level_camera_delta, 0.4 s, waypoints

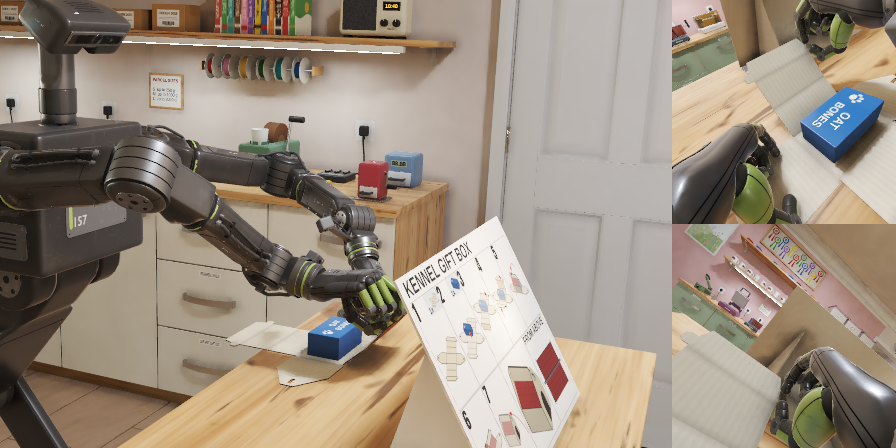R 103 445 1281, 62 74 -27, 68 -68 -29, 2, tips 18 34 108, 19 57 109, 6 45 63, -10 43 56, -22 42 51. L 62 529 1491, -27 93 -26, -72 -1 69, 32, tips 15 -15 108, 16 -79 108, 6 -44 74, -10 -40 66, -21 -39 59. Base. Camera 529, 1 22 98, 100 -3 0

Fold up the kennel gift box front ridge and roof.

R467478516492500483498t502516490i502485490m500500500r500500500l500500500 L499510501501500501503t498501502i499497502m500500500r500500500l500500500 B500500500
